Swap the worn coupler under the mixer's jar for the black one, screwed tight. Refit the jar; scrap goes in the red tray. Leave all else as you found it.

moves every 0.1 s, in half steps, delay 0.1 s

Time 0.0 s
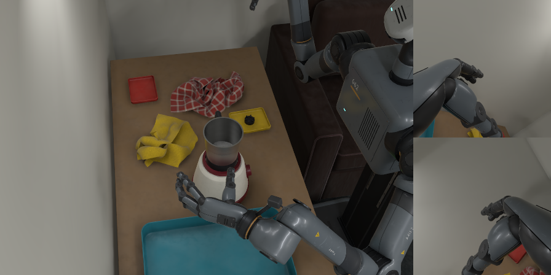C551 R525704555436517425423490563096t517487622i529606624m506607625r482607621e595785567 L500719401475510596597507524096t517513622i529394624m506393625r482393621e606775370

hold
Lt500501499i500498499
Lt500508497i501491496m500495498r500498499
Lt500516492i502484491m500490494r499492495
Lt500520488i502479485m500481487r498485490
Lt500517488i502483487m500481486r498483488
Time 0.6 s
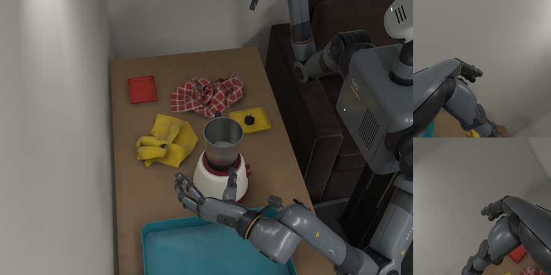C551 R525704555436517425423490563096t517487622i529606624m506607625r482607621e595785567 L500719401475510596597507524096t517520619i530388621m506389622r482391620e606775370

hold
Lt500504495i501495494m500493494r499492494
Lr499494495
hold
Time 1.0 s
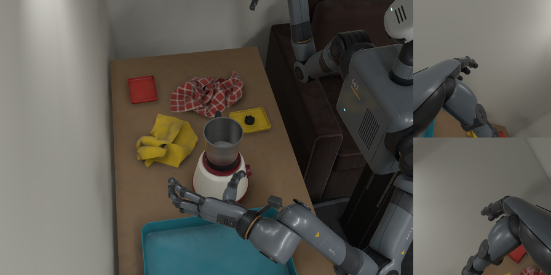C551 R525704555436517425423490563096t517487622i529606624m506607625r482607621e595785567 L500719401475509596597507524096t517536608i532371608m506370609r480374608e606775370

hold
Rr501490501
Rr504458495 Lt500501499
Rr505437468
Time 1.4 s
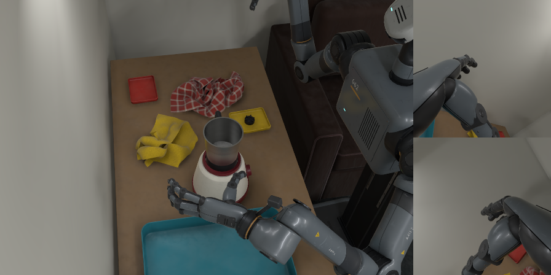C551 R525704555436517425423490563096t517487622i529606624m506607625r482605621e595785567 L500719401475509596597507524096t517536607i532370606m506369607r480369604e606775370

Rr504448448
Rr501476454
Rr500496476
Rr500500492
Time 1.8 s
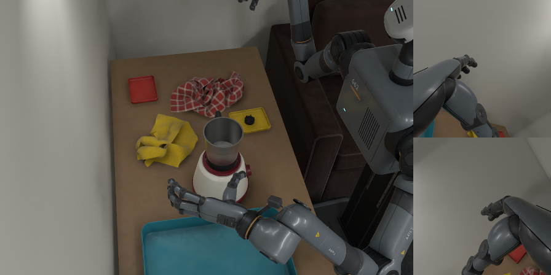C551 R525704555436517425423490563096t517487622i529606624m506607625r487540575e595785567 L500719401475509596597507524096t517536607i532370606m506369607r479369604e606775370

hold
R489492488503502497500t500506502i499494501m500494500 L510492510494498497500
R470478471506504492500t500511502i499489501m500488500 L522478526487496493500
R452468455510508488500t500512502i499489501m500488500 L536476543479496490500
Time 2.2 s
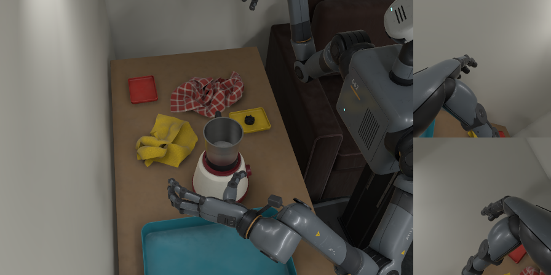C551 R524703554436518425423490563096t517488622i529604624m506606625r487540567e595784569 L501719402475511596597507525096t517536607i532370606m506369607r479369604e607775369

R441466443515512483500t500512500i499488500m500488500 L544490555473494487500
R434466436516514482500t500510500i499488500m500488500e442400561 L547514558472492485500
R430470432516514482500t500509500i499489500m500488500 L548542556472490485500
R426478427517516483500t500511500i500495500m500489500 L544564552475492488500
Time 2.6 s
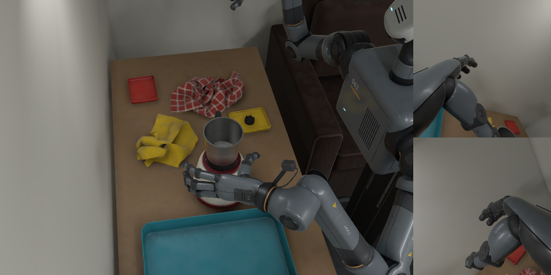C551 R511697543434533432427493568069t517503624i527588625m506590625r487540567e585767581 L510718413472530591596502529096t517536607i532370606m506369607r479369604e610770364

R424488426517516483500i500495500m500495500 L537574548478494491500
R427498429516516485500t500502500i500496500m500497500e454372513 L530572538482494492500
R430508432516518485500t500502500e455378499 L525564529486496494500
R432516435515518486500t500504499i500497499m500496499r500500499e451390483 L519556523489496494500
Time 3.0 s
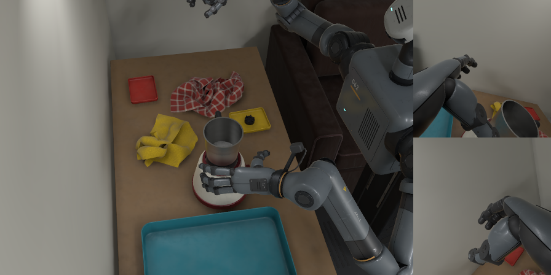C551 R495695528432549445434493575051t517513624i527580625m506580625r487540567e574740588 L518733422469547582594501535096t517536607i532370606m506369607r479369604e618772363

R434522439514518489500t500500499i500499500m500499500r500501500e439422464 L514546517493498496500e513506505
R443522446513514490500t500501500r500501500 L510534513494498497500e514510506
R468514467t500499500r500500501 L504520507
R492504488501502499500
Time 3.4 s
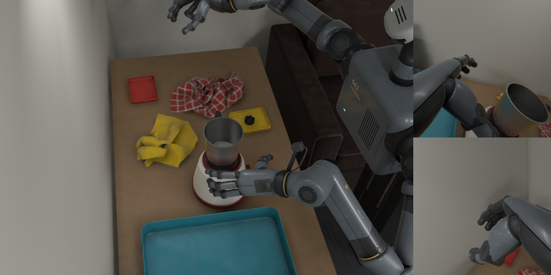C551 R481700516431561460443490582047t517514623i526579625m506578624r487541567e561723581 L521743426468553578593500537096t517536607i532370606m506369607r479369604e623775364

hold
Rr500500499
hold
L499500499
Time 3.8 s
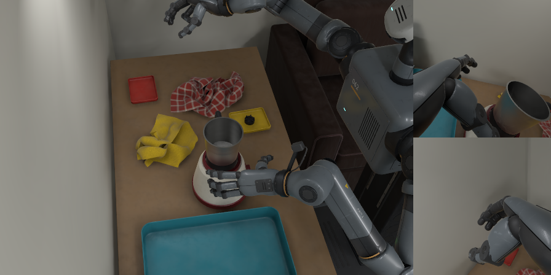C551 R480700515431561461444490582047t517514623i526579625m506579625r487540567e560722580 L521744427468554578593500537096t517536607i532370606m506369607r479369604e623775364

R497502497 L499500499
L499500499
hold
hold
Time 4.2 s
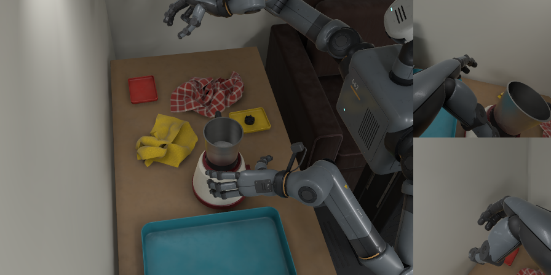C551 R480701514431561461444490582047t517514623i526579625m506579625r487540566e559722580 L521744426469554578593500537096t517536607i532370606m506369607r479369604e623775364

R471518472506508494500 L496510507508500503500t500499501i500501501m500501501r500502501
R445538445513514490500e438478437 L491522517517500506500t500498501r500503502
R434550430516516491500e438466432 L485536519522500509500t500493505i500504503m500503501e529542539
R438552437514516492500e451464436 L482540522528500512500t500499501i500501500m500501500
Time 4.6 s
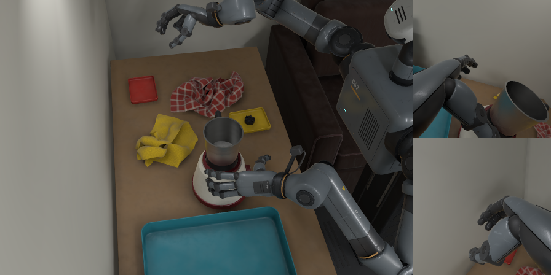C551 R472706507432567469449487585047t517514623i526579625m506579625r487540566e553721573 L519747429467547582593500537096t517535608i532371607m506370608r480371605e624779366

R448550448513516493500e461466441 L485538534531500512500t500494505i500504503m500503502
R456548459511514495500e466470441 L483540541531500512500t500502498i500500501m500501502r500500501
R463538466509510497500e474476450 L479538548527498511500t500502498
R471530472506508497500e484486466 L474536554521498508500
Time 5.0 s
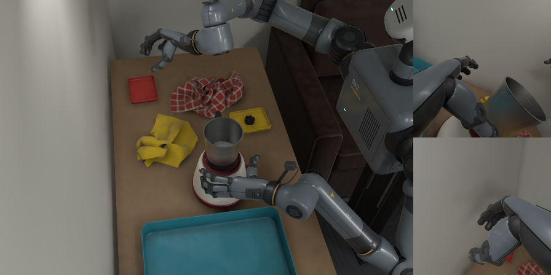C551 R461717497433572483458482589047t517514623i526579625m506579625r487540566e543713560 L515755436464525590593500537096t517532610i531373609m506372610r480372606e631788378

R486518485e491490479 L477526555514500506500
L480514549507500504500
L485508539
L489504529
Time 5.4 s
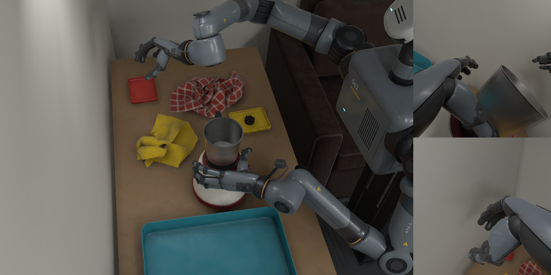C551 R458720495433573487460480590047t517514623i526579625m506579625r487540566e541711555 L510760448463515592593500537096t517534608i531373609m506372610r480372607e629795390

L495502515501500499500
hold
hold
hold
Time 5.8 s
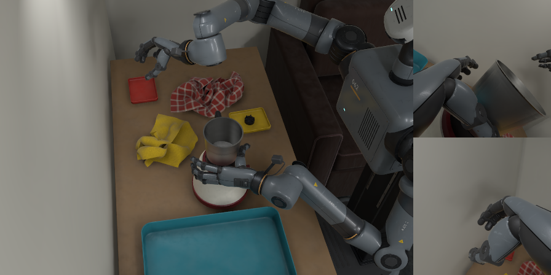C551 R459720495433573486460480590047t517514623i526579625m506579625r487540566e541711555 L510760450463515592593500537096t517534608i531373609m506372610r480372607e627796394

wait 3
R500500503 L501500501
Lt501501500
hold
hold
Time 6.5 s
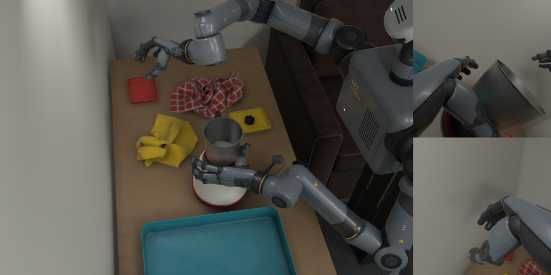C551 R458720495433573486460480590047t517514623i526579625m506579625r487540566e541711555 L510760451463515592593500537096t517535608i531373609m506372610r480372607e628796394

hold
L497500506t499496502i499506504m500505504r501506505
L495500510
L495500510t500500499i499505504m500505504r501506505
L494500508t500502499i500503503m500505504r501506504
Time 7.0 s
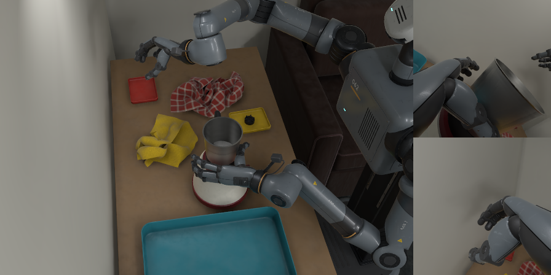C551 R459720495433573486460480590047t517514623i526579625m506579625r487540566e541711555 L509760452463515592593500537096t517533609i531378612m506376614r480377611e627796395

R500500500 Li500503503m500505504r501506504
Li499505504m500505504r501506504
Li499505504m500505504r501505503
Lt500500499i499506504m500506504r501505503
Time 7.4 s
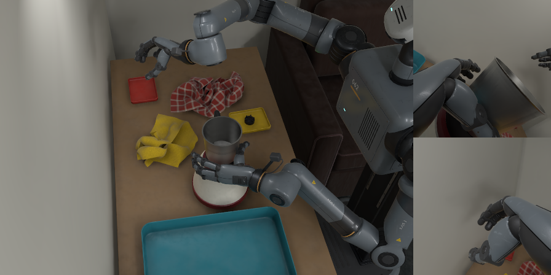C551 R459720495433573486460480590047t517514623i526579625m506579625r487540566e541711555 L509760452464515592593500537096t517536607i530382616m506382618r481384616e626796395

Li499507504m500506504r501505503
Li499507504m500506503r500505503
Li499506503m500506503r501505503
Li499506503m500506502r501505502
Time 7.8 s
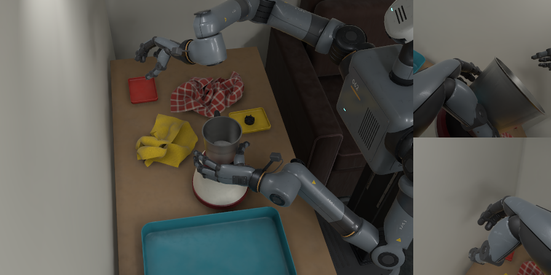C551 R459720495433573486460480590047t517514623i526579625m506579625r487540566e541711555 L509760452464515592593500537096t517536607i530390621m506389623r482390620e626796395

Li499505502m500506501r501505501
Lm500505500r500505500
Li500503501m500505500r500505500
Li500502501m500506500r500505500
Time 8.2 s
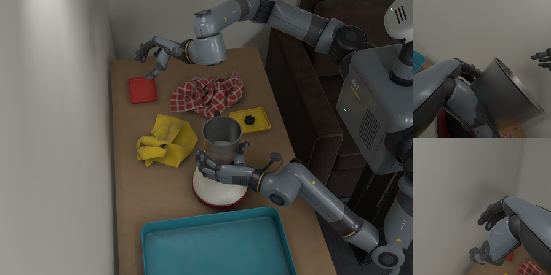C551 R459720495433573486460480590047t517514623i526579625m506579625r487540566e541711555 L509760452464515592593500537096t517536607i529396624m506396624r482397621e626796395

Li499507501m500506500r500505500
Lm500506500r500505500
Lm500506500r500505500
Li500503499m500506500r500505500
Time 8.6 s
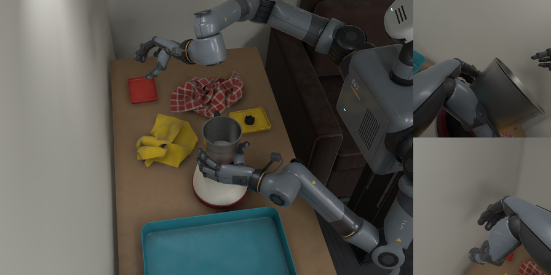C551 R459720495433573486460480590047t517514623i526579625m506579625r487540566e541711555 L509760452464515592593500537096t517536607i528403625m506403624r483403621e626796395

Li500504500m500505500r500505500
Li500504500m500505500r500505500
Li499505500m500505500r500505500
Lm500505500r500505500
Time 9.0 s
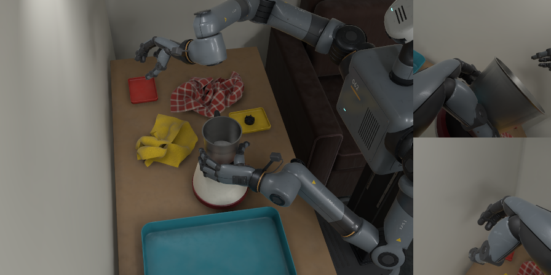C551 R459720495433573486460480590047t517514623i526579625m506579625r487540566e541711555 L509760452464515592593500537096t517536607i528407625m506410624r483409621e626796395

Li500504500m500505500r500505500
Li500505500m500505500r500505500
Li500505500m500500501r500505500
Li500505500m500499500r500505500
Lt500495504m500503500r500501500
Lt499483511i499512500m500508499r500503500
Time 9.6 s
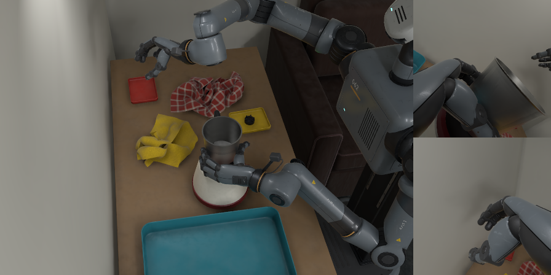C551 R459720495433573486460480590047t517514623i526579625m506579625r487540566e541711555 L509760452463515592593500537096t517537606i527413625m506414625r484416621e626796395

Lt499471516i498521498m500512498r500505500
Lt499469514i498523498m500512498r500507500
Lt500473509i498528494m500518496r501508499
Lt500470509i498529494m500519496
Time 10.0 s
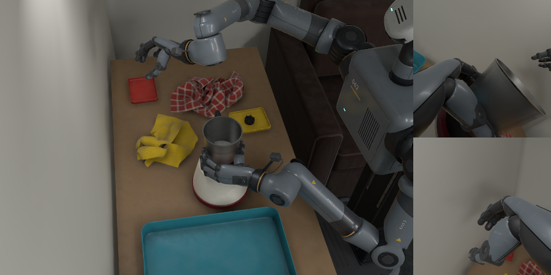C551 R459720495433573486460480590047t517514623i526579625m506579625r487540566e541711555 L509760452463515592593500537090t517523617i527416625m506417625r484416621e626796396

hold
Lt499472508
Lt499473508
hold
Lt498474508m500519496
R501502499 L500498503t498475508
R514508489496506493500e495490486 L500482503t498476508
R529518478492512486500e491480473 L500460500t499477508
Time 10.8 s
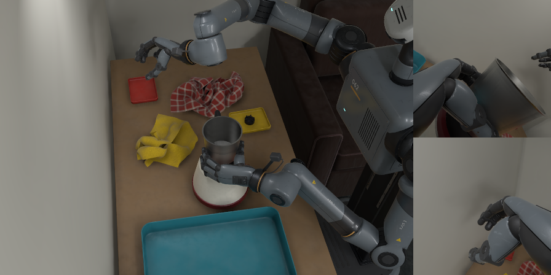C551 R459720494434574487460481590047t517514623i526579625m506579625r487540566e541711555 L509760452463515592593500537092t516525617i527416625m506417625r484417621e626796396

R541522464489518480500e488476461 L502436487497498497500t500477509m500518496
R549526459488522476500e487474454 L505428468493494493500
R552528456488524476500e489472450 L505438438486486488500t502476509i498526495m500516496r500508500
R552532456488526476500e494462450 L505456415481480482500
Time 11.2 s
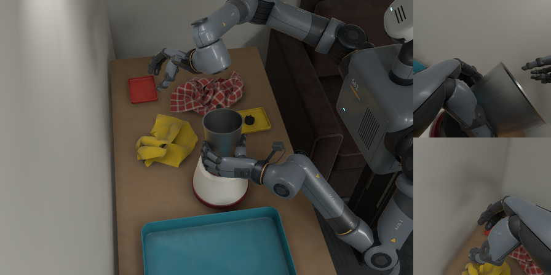C551 R468726487444582489472494596047t517514623i526579625m506579625r487540566e539706548 L509748448461520590592498540092t514527615i527418625m506419626r484417621e620794394

R552532456489526474500e500448445 L508468404481476480500
R552532456489526474500e504446444 L508472401481474480500t501477508m500518496r500508499
R552532456491526473500e504458444 L507474403481474482500
R552536456492528474500e503470442 L505476404481472482500
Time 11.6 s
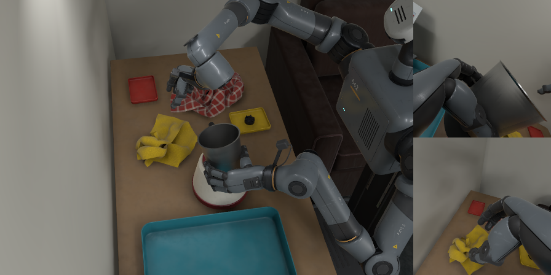C551 R480734478458590492492505600047t517514623i526579625m506579625r487540566e539697537 L510742427450539577582492557091t516525617i527417625m506418626r484417621e614789384

R551538458494528476500e503476442 L505476404482470484500t500477508i498527494r500508499
R551542458494528476500e503486445 L507474403482468487500
R553544458495528474500e501496446 L508476404483466491500
R553546458496530476500e500504445 L507476405485466493500
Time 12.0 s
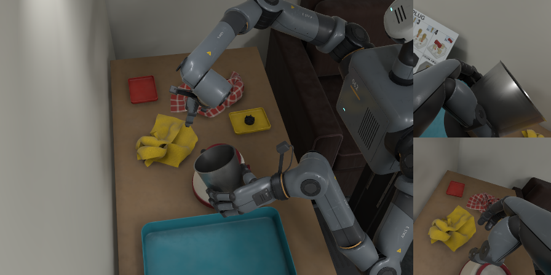C551 R492743468473596495515509599047t517514623i526579625m506579625r487540566e539691524 L511737405439554558566493575091t516525617i527417625m506418626r484417621e611782375

R551550458496530476500e499512446 L505478412487468493500
R549552459499528476500e499518449 L505482421490472495500
R545550463499526479500e497524456 L506484436493476498500
R541546467499522482500e498524463 L506486451494480500500t500477508i498527495m500516496r500507500
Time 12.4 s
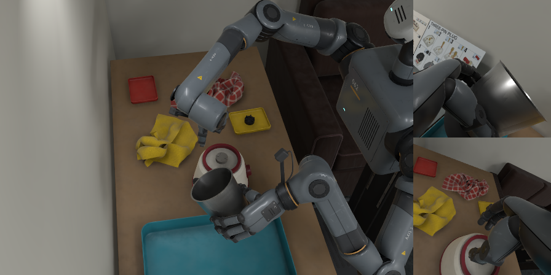C551 R503753459490599499537505593047t517514623i526579625m506579625r487540566e539694512 L511734386431561538547498588090t516525617i527417625m506418626r484417621e610776369

R533538474500518486500e498524469 L504490475
R526530481500514489500e498520474
R516518491502508493500 L500498500
R506506497500502497500
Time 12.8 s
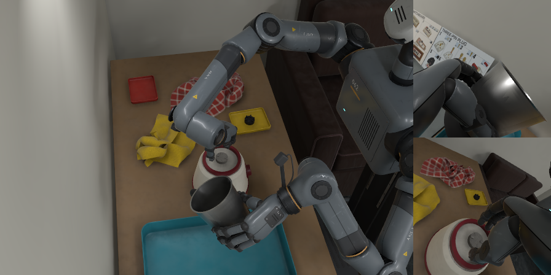C551 R510761454500600500549500587047t517514623i526579625m506579625r487540566e539698505 L512732381428562533541500591091t516525617i527417625m506418626r484417622e609774368

L501498501500500500500
R501498501
hold
hold
